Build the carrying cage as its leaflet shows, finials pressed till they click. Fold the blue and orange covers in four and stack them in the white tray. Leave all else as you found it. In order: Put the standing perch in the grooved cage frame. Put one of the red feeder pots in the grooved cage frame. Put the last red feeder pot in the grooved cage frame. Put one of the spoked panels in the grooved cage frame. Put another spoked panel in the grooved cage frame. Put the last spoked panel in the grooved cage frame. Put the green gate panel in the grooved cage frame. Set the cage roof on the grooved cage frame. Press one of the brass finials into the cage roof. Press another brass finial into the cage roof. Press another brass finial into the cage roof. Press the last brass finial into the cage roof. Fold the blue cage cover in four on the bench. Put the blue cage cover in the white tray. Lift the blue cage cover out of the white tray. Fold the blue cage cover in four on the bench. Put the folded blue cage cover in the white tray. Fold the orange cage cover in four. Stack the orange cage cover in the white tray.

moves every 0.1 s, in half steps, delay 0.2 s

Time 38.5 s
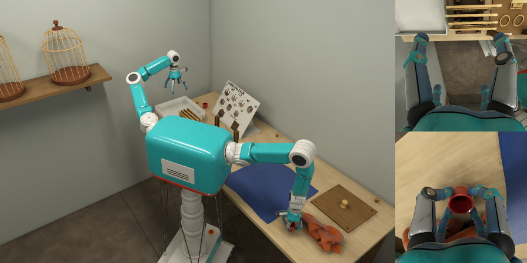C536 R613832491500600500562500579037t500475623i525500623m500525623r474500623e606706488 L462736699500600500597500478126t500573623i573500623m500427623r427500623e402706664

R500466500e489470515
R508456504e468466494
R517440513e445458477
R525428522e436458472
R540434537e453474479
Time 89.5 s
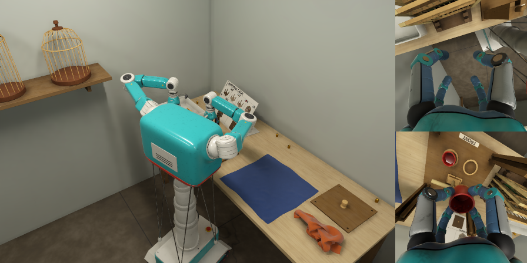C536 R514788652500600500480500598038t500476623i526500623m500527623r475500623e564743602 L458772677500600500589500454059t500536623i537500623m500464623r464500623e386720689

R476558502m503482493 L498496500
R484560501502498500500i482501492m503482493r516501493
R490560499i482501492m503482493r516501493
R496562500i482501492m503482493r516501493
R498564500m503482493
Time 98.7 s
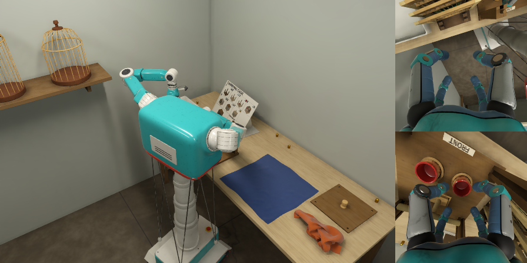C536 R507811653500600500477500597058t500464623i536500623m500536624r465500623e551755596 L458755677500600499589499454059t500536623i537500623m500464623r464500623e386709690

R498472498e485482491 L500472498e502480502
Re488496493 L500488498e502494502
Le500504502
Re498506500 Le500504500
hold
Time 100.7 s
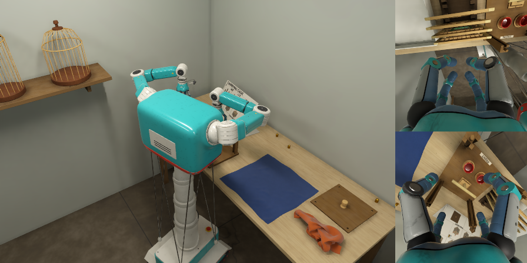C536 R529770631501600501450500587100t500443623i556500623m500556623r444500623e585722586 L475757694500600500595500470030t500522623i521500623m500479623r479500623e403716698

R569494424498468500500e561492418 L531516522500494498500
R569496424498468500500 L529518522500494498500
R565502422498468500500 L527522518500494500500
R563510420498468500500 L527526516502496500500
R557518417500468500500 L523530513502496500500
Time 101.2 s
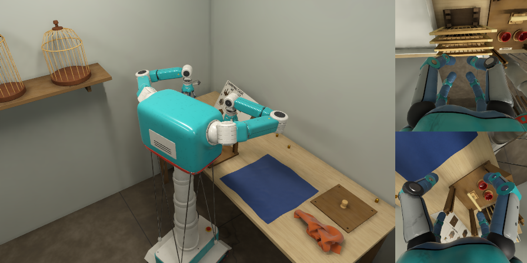C536 R548769611500600500427500568100t500443623i556500623m500556623r444500623e602720563 L483763700500600500597500476031t500523623i522500623m500478623r478500623e410719700

R553526417500468500500 L517534511500496500500
R549528417498468500500 L513536509
R547528419498468498500e511502390 L510536507500498498500
R543526427500470498500 L506534502
R536522438500476500500 L502530500
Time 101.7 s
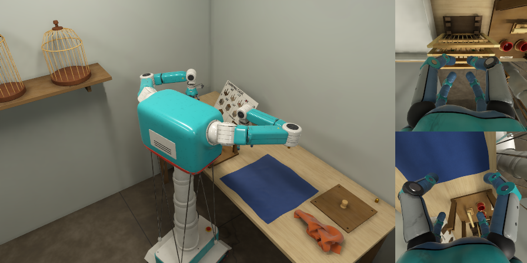C536 R563777590500600500410500544100t500443623i556500623m500556623r444500623e609720534 L488773704500600500598500479031t500523623i522500623m500478623r478500623e415725700

R527516452498482500500 L498522498
R518510465498488500500 L498514500
R509504483500492500500 L498506500
R502500494
L498498498
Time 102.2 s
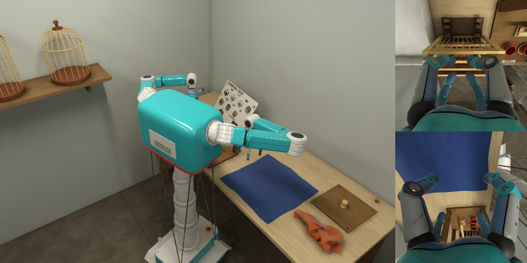C536 R570781578500600500404500529100t500443623i556500623m500556623r444500623e608717518 L488779704500600500598500479031t500523623i522500623m500478623r478500623e415727699

hold
hold
hold
hold
hold
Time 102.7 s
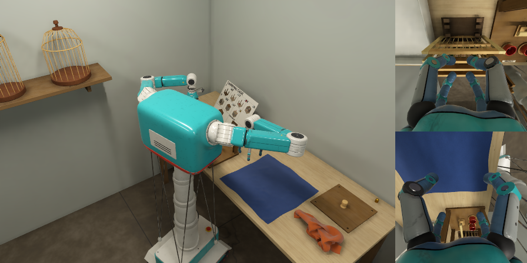C536 R570781578500600500404500529100t500443623i556500623m500556623r444500623e608717518 L488779704500600500598500479031t500523623i522500623m500478623r478500623e415727699

hold
L504508498t500499500i498500500m500502500r502500500
L506518498t500492497i489500496m500511496r511500496
L508524499t500497500i497500500m500503500r503500500
L508524499t500494497i491500496m500509496r509500496
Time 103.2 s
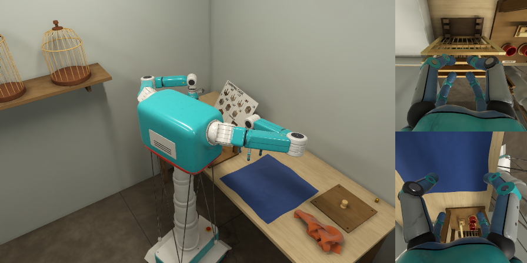C536 R570781578500600500404500529100t500443623i556500623m500556623r444500623e608717518 L489781703500600500598500479027t500521623i520500623m500480623r480500623e416729699

L506524498t500487493i481500489m500519489r519500489
L504524498t500499500i498500500m500502500r502500500
L502520500502500500500t500495498i492500496m500508496r508500496
L500514500t500506504i507500504m500494504r493500504
L498506498t500505503i509500504m500491504r491500504
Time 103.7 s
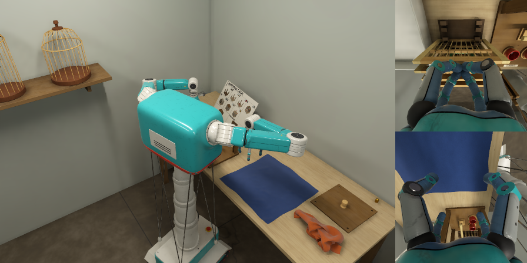C536 R570781578500600500404500529100t500443623i556500623m500556623r444500623e608717518 L491788703500600500598500479008t500513620i509500619m500491619r491500619e417732698

L498502498r490500505
Lt500503502i506500503
hold
hold
hold
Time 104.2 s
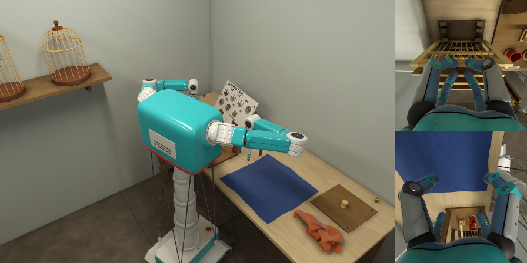C536 R570781578500600500404500529100t500443623i556500623m500556623r444500623e608717518 L491789703500600501598500479022t500518623i517500623m500483623r483500623e417733698

L500502500
L500504500
L498506498
L498508498
L498508498
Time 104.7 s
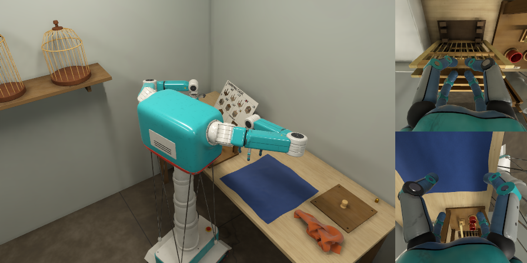C536 R570781578500600500404500529100t500443623i556500623m500556623r444500623e608717518 L491790703500600501598500479022t500518623i518500623m500482623r482500623e418733698

L498506500498500500500
L500506500
L500506500
L498504498
L498502498
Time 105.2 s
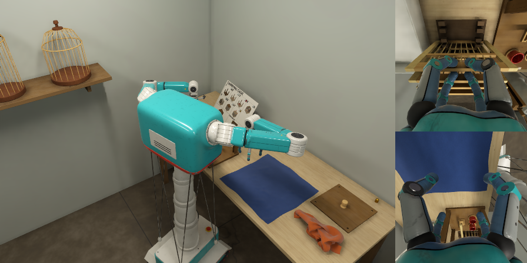C536 R570781578500600500404500529100t500443623i556500623m500556623r444500623e608717518 L491793704500600500598500479022t500518623i518500623m500482623r482500623e418734698

L500502498
L500500500
hold
hold
hold
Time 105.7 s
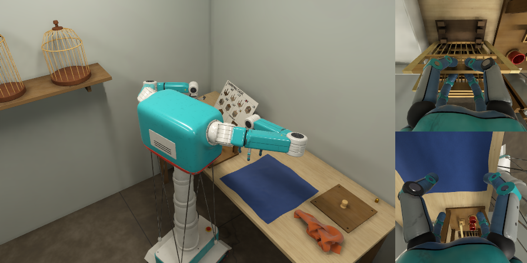C536 R570781578500600500404500529100t500443623i556500623m500556623r444500623e608717518 L491794703500600500598500479022t500518623i518500623m500482623r482500623e418735698

Lt500495500i495500500m500504500r505500500
hold
Lt500494500i495500500m500504500r505500500
Lt500494500i495500500m500504500r505500500
Lt500496500i495500500m500504500
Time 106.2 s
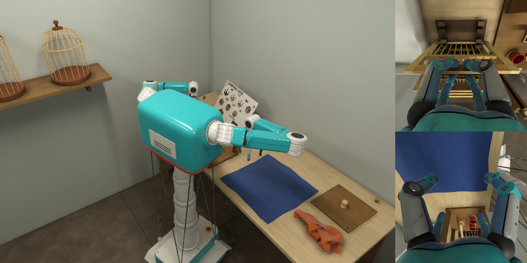C536 R570781578500600500404500529100t500443623i556500623m500556623r444500623e608717518 L491794704500600500598500479015t500513623i514500623m500485623r486500623e418735698

Lt500500499i494500499m500500501r500500499
Lt500493496i492500495m500508496r510500495
Lt500487492i484500490m500517490r518500489
Lt500483490i479500485m500523484r525500484
Lt500485491m500522486r523500485
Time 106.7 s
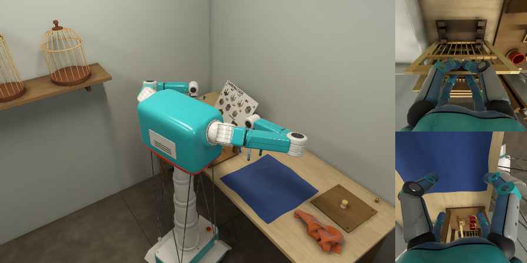C536 R570781578500600500404500529100t500443623i556500623m500556623r444500623e608717518 L491794704500600500598500479009t500510623i510500623m500487623r488500623e418735698

Lm500521487
Lr522500486
hold
hold
L498486498
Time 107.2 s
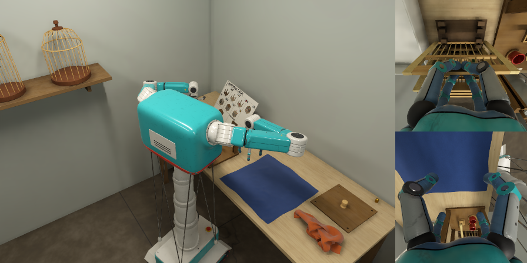C536 R570781578500600500404500529100t500443623i556500623m500556623r444500623e608717518 L491794704500600500598500479008t500509622i509500622m500488622r489500623e418735698

L498476498
L500470498
L500470500
L498470500
L498472498
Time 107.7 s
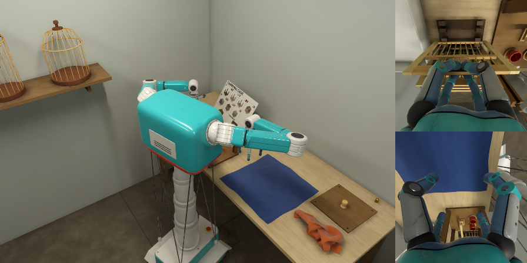C536 R570781578500600500404500529100t500443623i556500623m500556623r444500623e608717518 L491789703500600500598500479008t500509622i509500622m500488622r489500623e418732698

L500476498
L500480500502500500500
hold
L498494498
hold
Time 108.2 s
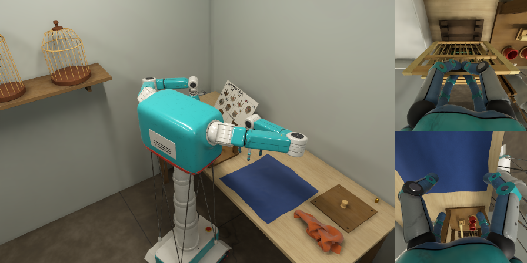C536 R570781578500600500404500529100t500443623i556500623m500556623r444500623e608717518 L491784704500600501598500479008t500509622i509500622m500488622r489500623e417730699

hold
L500478500m499521487
L500454500m499521487
L502430500m499521487
L502416500m499521487
